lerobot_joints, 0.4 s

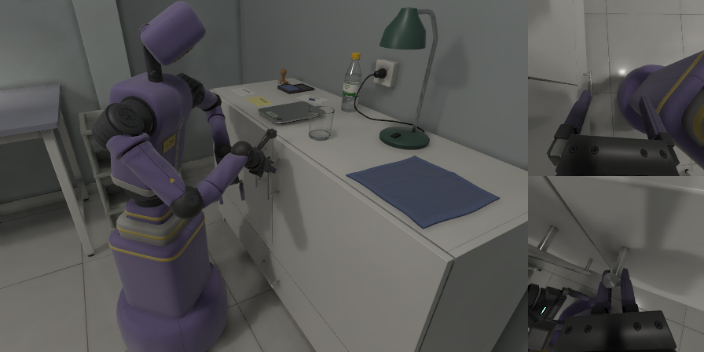R joints 53 8 -65 103 -142 60 5, 363 159 155, 26 72 -65, 94 -34 0, 12. L joints -12 68 -38 126 24 -25 5, 223 147 15, 34 -48 -81, -81 -58 0, 68. Torso joints 161. Camera 629 -755 679, -26 83 -50, 95 30 0
{"right_j1.pos": 53.3, "right_j2.pos": 7.9, "right_j3.pos": -65.2, "right_j4.pos": 102.8, "right_j5.pos": -142.1, "right_j6.pos": 60.1, "right_j7.pos": 5.1, "right_grip.pos": 17, "left_j1.pos": -12.0, "left_j2.pos": 67.9, "left_j3.pos": -37.8, "left_j4.pos": 126.3, "left_j5.pos": 24.0, "left_j6.pos": -25.1, "left_j7.pos": 5.3, "left_grip.pos": 100, "t1.pos": 161.3}

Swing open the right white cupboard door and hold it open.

{"right_j1.pos": 52.8, "right_j2.pos": 12.8, "right_j3.pos": -65.5, "right_j4.pos": 108.3, "right_j5.pos": -137.5, "right_j6.pos": 60.0, "right_j7.pos": 1.8, "right_grip.pos": 0, "left_j1.pos": -12.3, "left_j2.pos": 67.8, "left_j3.pos": -37.6, "left_j4.pos": 126.5, "left_j5.pos": 23.6, "left_j6.pos": -25.3, "left_j7.pos": 5.5, "left_grip.pos": 100, "t1.pos": 161.3}
